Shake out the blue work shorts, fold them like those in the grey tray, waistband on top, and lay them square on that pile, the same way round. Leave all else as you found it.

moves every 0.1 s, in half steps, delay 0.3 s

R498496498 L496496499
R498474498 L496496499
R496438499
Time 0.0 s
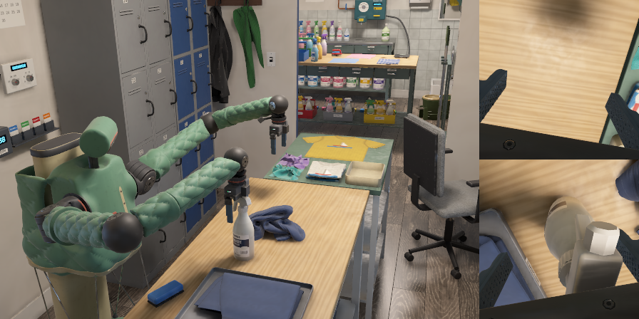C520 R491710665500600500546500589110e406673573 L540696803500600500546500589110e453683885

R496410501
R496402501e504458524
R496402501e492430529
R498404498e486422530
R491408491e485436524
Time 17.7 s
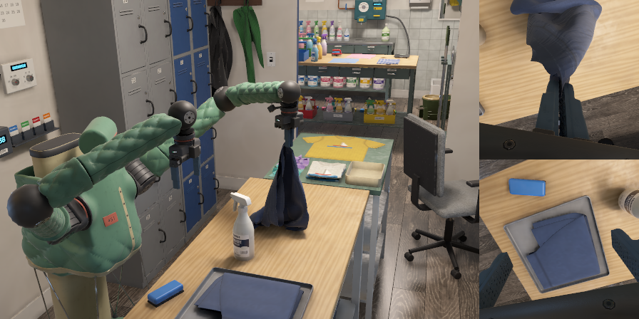C520 R453656621500600500546500589110e351643558 L544662721500600499578501563003e477636826

hold
hold
hold
L494494499
hold
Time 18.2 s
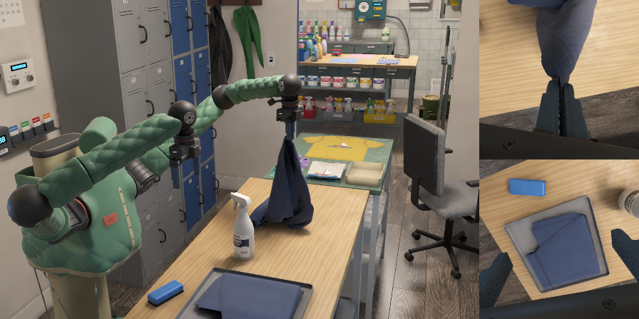C520 R453656621500600500546500589110e351643558 L545657724501600500573500568003e476635826

hold
hold
hold
hold
L496494501
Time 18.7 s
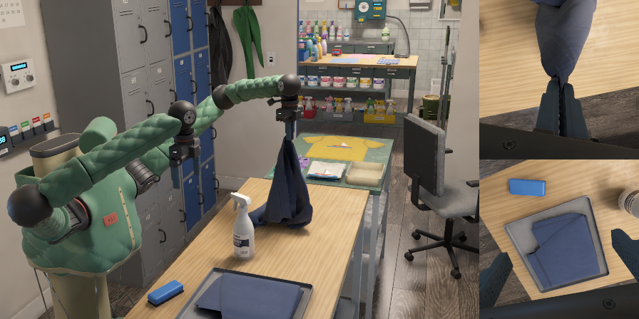C520 R453656621500600500546500589110e351643558 L545657724501600500573500568003e476635826

L496490501
Re510500497 L496486501e508494487
Re509496495 L496484499e510488486
R496500499 L496482499e510486486
Re509496495 L496480501e508486485
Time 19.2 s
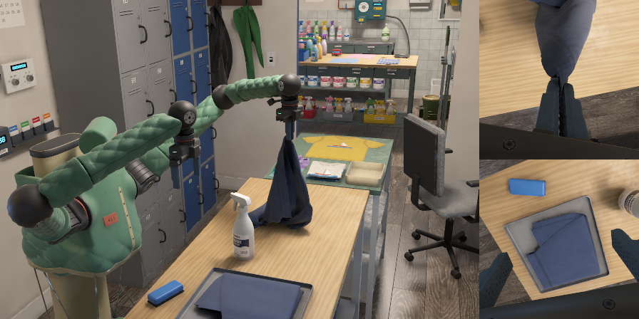C520 R453656621500600500546500589110e351643558 L545657724501600500573500568003e476635826

R498500500e509492495 L498476500e508482485
Re509490495 L498472498e508478485
Re509488493 L496468499e510474484
Re509488493 L496466501e508474485
Re509486493 L496464501e508472485
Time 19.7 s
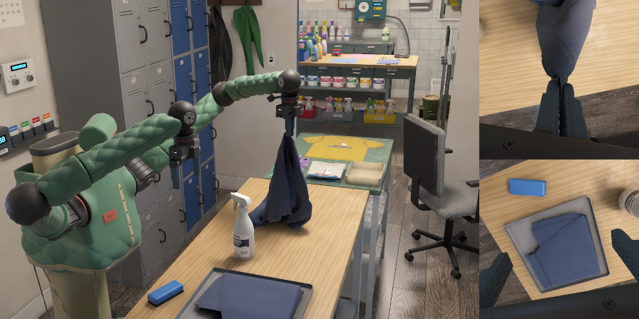C520 R453656621500600500546500589110e351640557 L545653724501600500573500568003e476631826

Re509486491 L496462501e510468484
Re509482491 L496460499e510464484
Re509482491 L498458498e510462484
Re509482491 L498456500e510462484
Re509480491 L496454501e510460484
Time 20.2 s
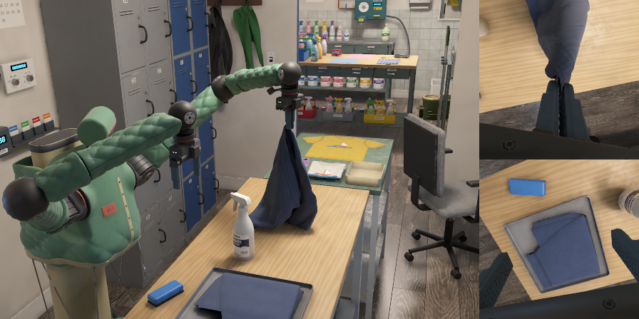C520 R453656621500600500546500589110e350636555 L545645724501600500573500568003e475623826

Re509478491 L496452501e510460484
Re509478491 L496450501e510456484
Re509478491 L496448501e510456484
R496500499e511478490 L496448499e510456482
Re511478490 L496448499e510456482
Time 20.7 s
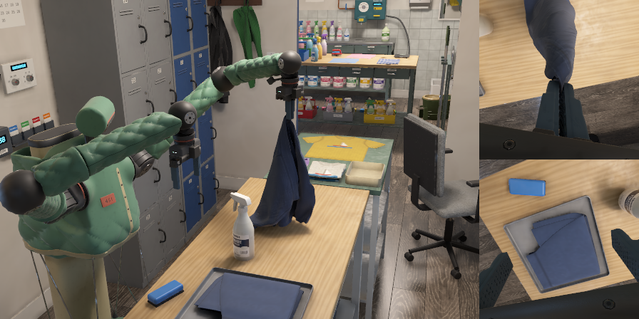C520 R453656621500600500546500589110e350629553 L545635724501600500573500568003e476612826

Re511476492 L496448499e508454483
Re511476492 L496446501e508454483
Re511478492 L496446501e510456482
Re513478492 L496446501e509456480
Re513478492 L498446500e509456480
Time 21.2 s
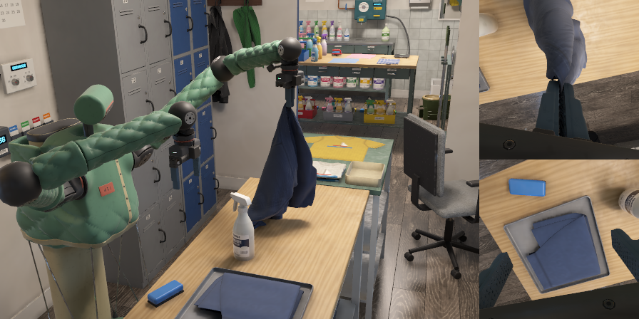C520 R453656621500600500546500589110e350622550 L545622724501600500573500568003e475600826

Re513478494 L498448500e510456482
Re513478494 L496448501e510456482
Re513476494 L496450501e510456482
Re513478494 L496450501e510458482
Re513478494 L496450501e510458482
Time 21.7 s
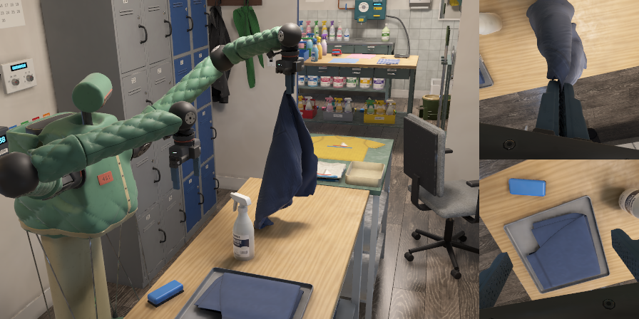C520 R453656621500600500546500589110e350615548 L545610724501600500573500568003e475588826

Re513478494 L496450501e510458482
R498496500e514478496 L496452499e510458482
Re514478496 L496454499e510458482
Re514478496 L496456501e510460482
Re514478496 L496456501e510460484
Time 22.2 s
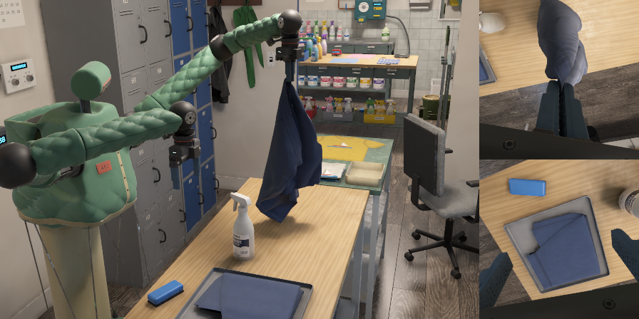C520 R453656621500600500546500589110e350608546 L545598724501600500573500568003e475577826

Re514478496 L496460501e512460484
Re514478496 L496462501e512462484
Re514484498 L496466501e512468482
Re514488498 L496466501e509472480
Re512490498 L496468499e509476480
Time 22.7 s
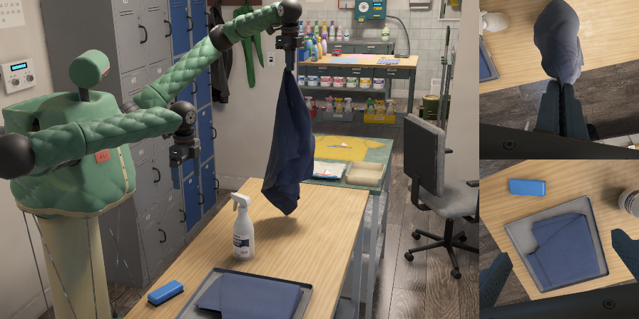C520 R453656621500600500546500589110e351601545 L545588724501600500573500568003e475566826

Re512490498 L496472499e511478480
L496476501e511482480
Re512494500 L496478501e509486480
R496494501e512496500 L496480501e509488480
Re512498500 L496482501e511490480
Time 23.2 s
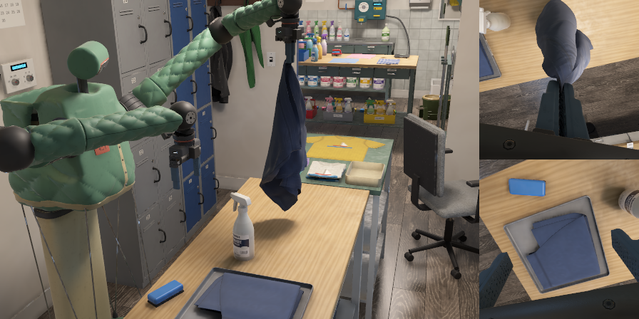C520 R453656621500600500546500589110e352597544 L545581724501600500573500568003e475558826

L496488501e512494482
L496492501e511498480
Le509500480
hold
hold
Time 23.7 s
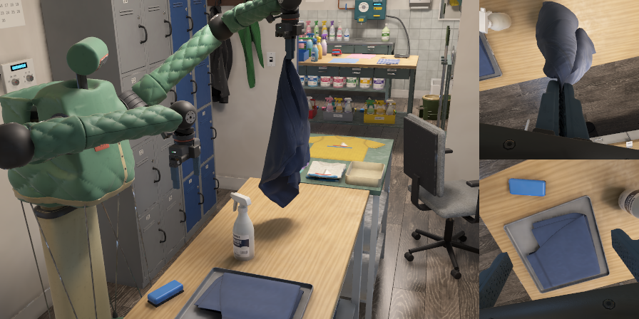C520 R453656621500600500546500589110e352595544 L545577724501600500573500568003e475555827

hold
hold
hold
hold
hold
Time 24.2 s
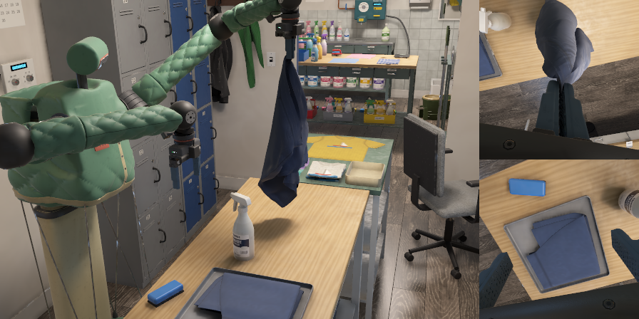C520 R453656621500600500546500589110e352595544 L545577724501600500573500568003e475555827

hold
hold
hold
hold
hold
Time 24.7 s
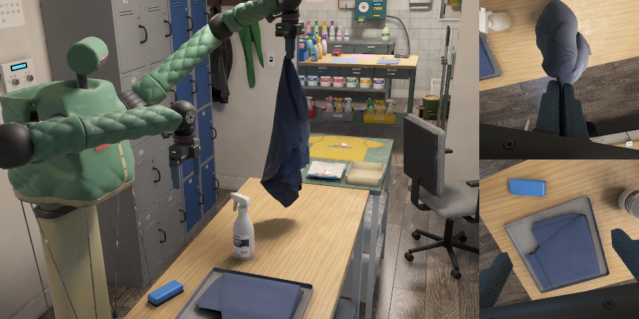C520 R453656621500600500546500589110e352595544 L545577724501600500573500568003e475555827

hold
hold
hold
hold
hold
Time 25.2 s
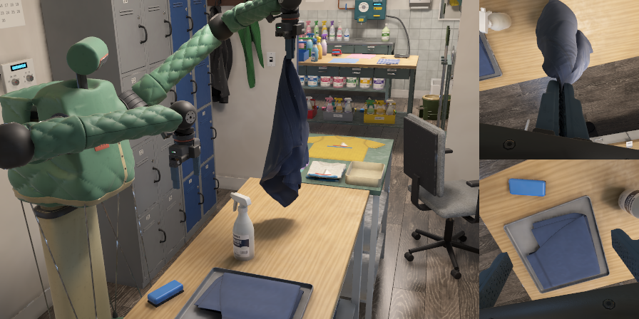C520 R453656621500600500546500589110e352595544 L545577724501600500573500568003e475555827

hold
hold
hold
hold
hold
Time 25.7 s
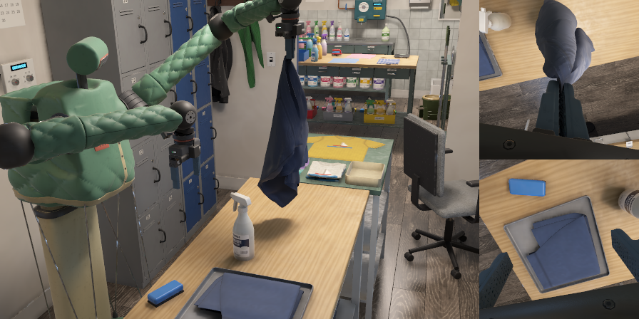C520 R453656621500600500546500589110e352595544 L545577724501600500573500568003e475555827

hold
hold
hold
hold
hold
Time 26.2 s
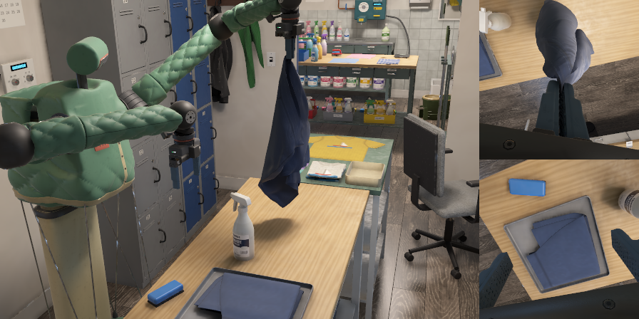C520 R453656621500600500546500589110e352595544 L545577724501600500573500568003e475555827

hold
hold
hold
hold
hold
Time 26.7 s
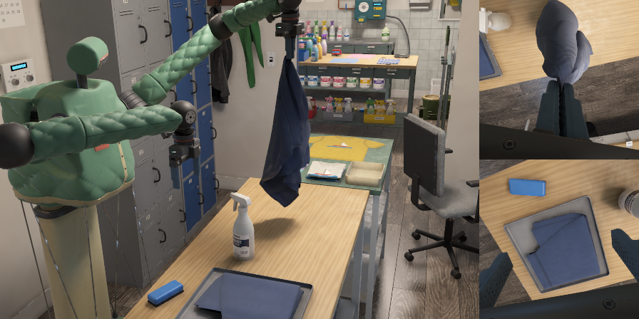C520 R453656621500600500546500589110e352595544 L545577724501600500573500568003e475555827

hold
hold
hold
hold
hold
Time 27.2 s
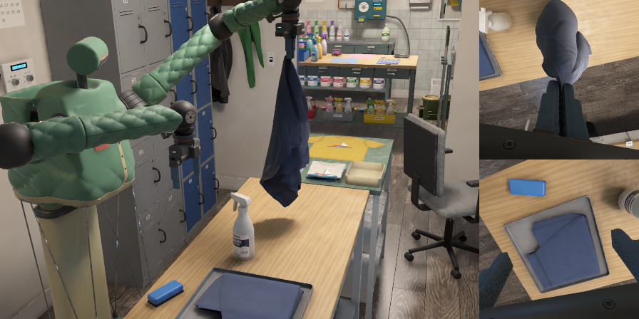C520 R453656621500600500546500589110e352595544 L545577724501600500573500568003e475555827

hold
hold
hold
hold
hold
hold
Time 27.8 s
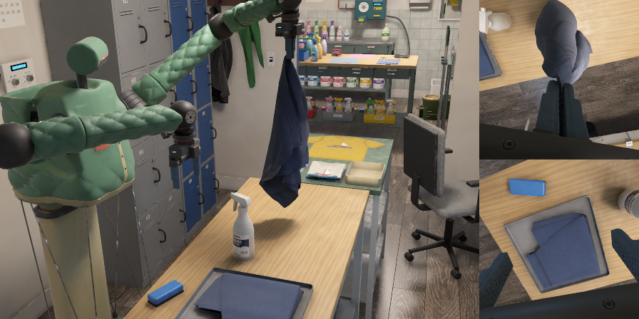C520 R453656621500600500546500589110e352595544 L545577724501600500573500568003e475555827

hold
hold
hold
hold
hold
